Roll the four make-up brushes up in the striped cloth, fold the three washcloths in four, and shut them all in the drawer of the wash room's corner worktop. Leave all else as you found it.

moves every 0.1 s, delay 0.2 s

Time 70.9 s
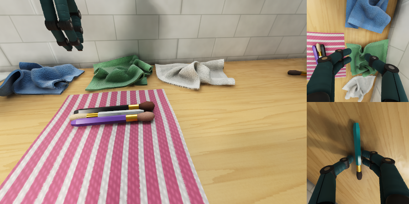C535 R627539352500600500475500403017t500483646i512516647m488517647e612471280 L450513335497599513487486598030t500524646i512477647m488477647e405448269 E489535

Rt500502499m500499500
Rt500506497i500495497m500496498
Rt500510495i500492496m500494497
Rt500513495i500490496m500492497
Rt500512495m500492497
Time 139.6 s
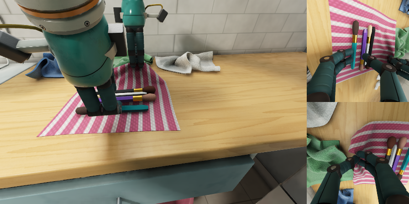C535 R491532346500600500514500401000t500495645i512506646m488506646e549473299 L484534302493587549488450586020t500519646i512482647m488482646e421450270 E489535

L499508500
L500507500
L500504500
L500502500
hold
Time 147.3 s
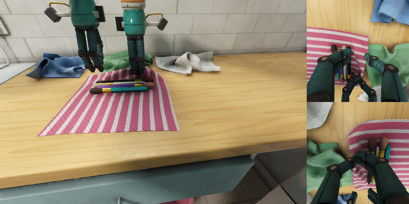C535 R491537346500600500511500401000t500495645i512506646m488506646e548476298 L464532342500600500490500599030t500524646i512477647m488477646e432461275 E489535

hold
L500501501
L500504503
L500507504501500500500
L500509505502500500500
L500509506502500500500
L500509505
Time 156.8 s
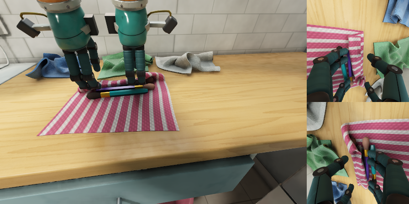C535 R493533330497595531510531406045t500468645i512530646m488530647e569474300 L466534327497595531490469594046t500531646i512468647m488469647e414450267 E489535

R500499501496500500500
R500500500498500500500 L500499500498500500500
hold
R500500500
hold
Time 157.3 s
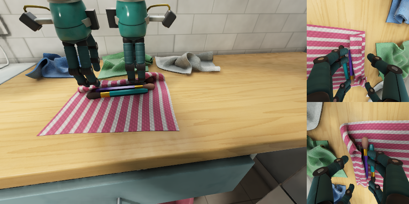C535 R493532330498598521510521403045t500468645i512530646m488530647e567474300 L466533327498598521490479597045t500531646i512469647m488469647e415451268 E489535

hold
Rt500498500i500502500m500502500 Lt500505500i500495500m500496500
R500501499 L500501499
R501502498 L501502498499499499500
R502503497499499500500 L501502497498498499500
R502504496499498500500 L501503496497498500500
R501504495499497500500 L502504494497498500500
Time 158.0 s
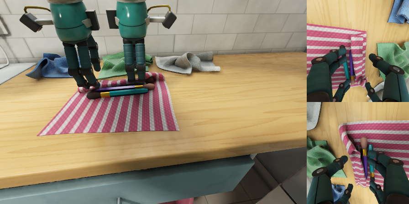C535 R493533329498598521511521403048t500467645i512532646m488532647e567474300 L467534326498598520489480597054t500536646i512465647m488465647e415451268 E489535

R502505495499497499500 L502504494497498500500
R502505495499498499500 L501504494496498499500
R502505495499498500500 L501505495496497499500
R501505496499498500500 L501505495
R501505498 L501505497499499500500
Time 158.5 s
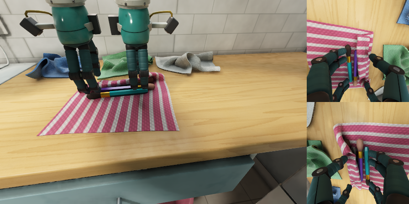C535 R494535327497598519515519403048t500467645i512532646m488532647e569475300 L467536323498599513485487598054t500536646i512465647m488465647e416452269 E489535

R500505499 L500505498499499500500
R500505499 L500505499
R500504500 L500504500
R500503500 L500504501
R500503500 L500503500
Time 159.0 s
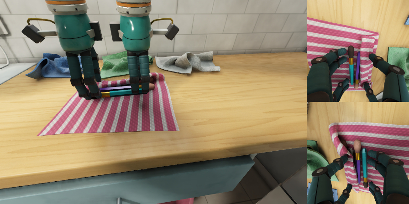C535 R494538326497598518517518403048t500467645i512532646m488532647e569477300 L468538322498599511483489598054t500536646i512465647m488465647e417454269 E489535

L500502500
R500501500 L500501500
hold
hold
hold
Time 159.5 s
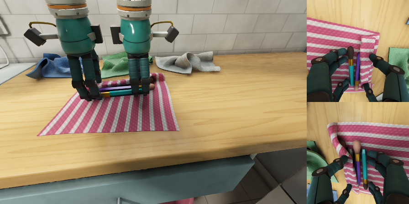C535 R494539326497598518517518403048t500467645i512532646m488532647e569478300 L468540322498599511483488598054t500536646i512465647m488465647e417454269 E489535

R500500499t500505500i500495500m500495500 L500501499t500495500i500505500m500505500
R500500498501499500500 L500500498501500500500
R501500498502500501500m500495500 L500500497t500495500i500506500m500506500
R501500498502500501500t500505500i500496500m500495500 L501500497501500500500t500495500i500506500m500506500
R500500498502500500500t500505500i500496500m500495500 L501500498502500500500t500495500i500506500m500506500
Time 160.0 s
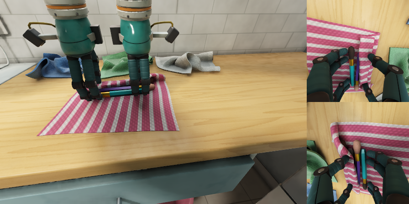C535 R494539325497598519517519403041t500470645i512528646m488528647e570478300 L468540321498599512483487598047t500532646i512468647m488469647e416454269 E489535

R500500498502500500500t500505500i500496500m500495500 L500500498502500501500t500495500i500506500m500506500
R500500497502500500500t500505500i500496500m500495500 L500500497502500501500t500495500i500506500m500506500
R501501497502500500500t500505500i500496500m500495500 L501500497503500500500t500495500i500506500m500506500
R501501498503500501500t500504500i500496500m500495500 L501500498503500500500t500495500i500506500m500506500
R500500498504500501500t500504500i500496500m500495500 L500500497503500501500t500495500i500506500m500506500
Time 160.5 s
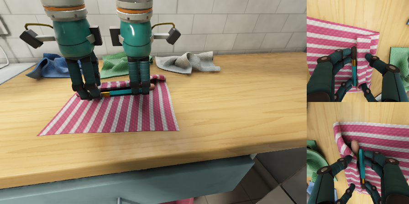C535 R495539324496597523517523404028t500477645i512523646m488521647e571478300 L468540320497599516483484597031t500525646i512477647m488477647e416453268 E489535

R500500497504500500500t500505500i500496500m500501500 L500500497503500501500t500495500i500501500m500506500
R500500497504500500500i500496500m500502500 L501500497504500500500t500495500m500506500e499494499
R500500497504500501500t500505500i500496500 L501500497505500500500t500495500m500506500
R501500498504500501500t500505500i500496500 L500500497505500501500t500495500m500505500
R501500498505500501500t500505500i500496500 L500499497505500501500t500494500m500501500
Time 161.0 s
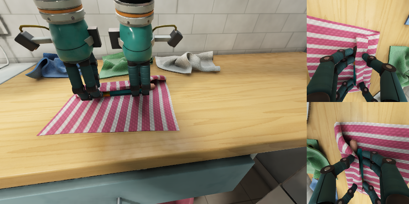C535 R495539322495595530517530406018t500483645i512517646m488519647e572478300 L469540318496597523483477596018t500518646i512481647m488486647e415451268 E489535

R501501497506500501500t500504500i500496500 L500500497506500501500t500497499i500502499m500502499
R501501497508500501500i500499500 L501501497508500502500t500490496i500510497m500509497
R500501497509500501500t500505498i500496499m500494499 L501501496510500502500t500482491i500518494m500517493
Rt500505498 L501500496512500502500t500477487i500521491m500521490
Ri500496499 L500500496513500502500t500485492i500513495m500515493
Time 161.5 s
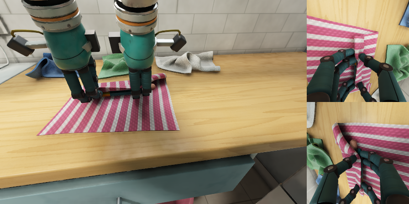C535 R495539321493591541516542411010t500489645i512513646m488520647e574478300 L469539317494593535484464592003t500509644i512486646m488493646e414449267 E489535

R500500500t500504499i500496499m500496499 L500501498508500501500
Rt500504499m500496499 Lm500515493
Rt500502499m500498499 L500500500t500487493
Lt500488494i500508497m500513494
Rt500501500m500499500 Lt500489494i500507497
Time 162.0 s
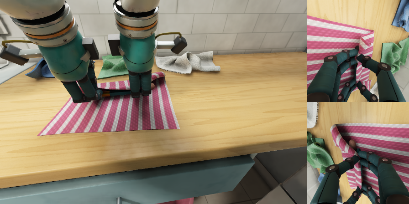C535 R495539321492590543516544412000t500495643i512509645m488512645e574479300 L469539316492587548485451586000t500505642i512493644m488495645e413450267 E489535

Lt500490495i500506498m500512495
Lt500490496m500511495
R500501501 Lt500491496i500505498
Ri500498500 Lt500492497m500510496
R500501500 Lt500495498i500502499m500508497
Rt500502500 Lt500497499i500501500m500506498
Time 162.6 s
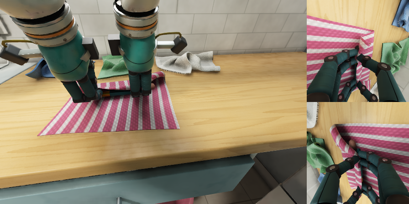C535 R495539321492590543516544412000t500495644i512509645m488512645e574479300 L469539316492587548485451586000t500505643i512492644m488495646e413450267 E489535

Ri500498499m500499500 Lt500501501i500498501m500503499
Rt500502499 Lt500502501i500497501m500502499
Rt500502499i500497499 Li500498501
Rm500499500
Ri500498500
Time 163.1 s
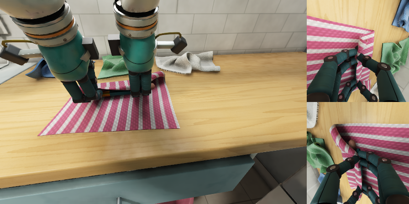C535 R495539321492590543516544412000t500495644i512509646m488511645e574479300 L469539316492587548485451586000t500506644i512491645m488494646e413450267 E489535

Rt500501500m500501500
Rt500500501i500499500
R500501501t500493502i500506501m500507502
R500500502t500473504i500523503m500524503
R500500503t500457502i500541501m500537502
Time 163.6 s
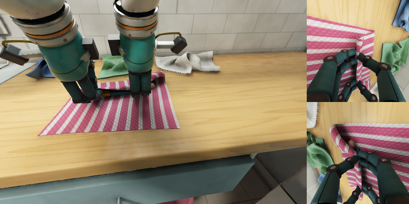C535 R495539321492590543516544412000t500495645i512509646m488512646e574479300 L469539316492587548485451586000t500507644i512489646m488495646e413450267 E489535

R500498503t500458499m500532500 Lm500502500
R500500501500500500500i500531497m500532497
R500503499t500487498i500526497m500528497
R501503499498500499500i500525497m500526496 Lt500501501i500499501
R501503500497500499500i500522497m500524497 Lm500501500
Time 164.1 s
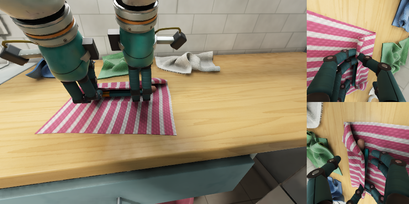C535 R495537323492589544515545412079t500447646i512543647m488543647e574478300 L469539316492587548485451586000t500508644i512489646m488495647e413450267 E489535

R501502502497500499500i500519497m500521497e500496500
R501501502497500499500i500516497m500517497
R501499503497499499500i500511498
R501497503496499500500i500504500m500507499
R501495504496500500500i500498501m500502500
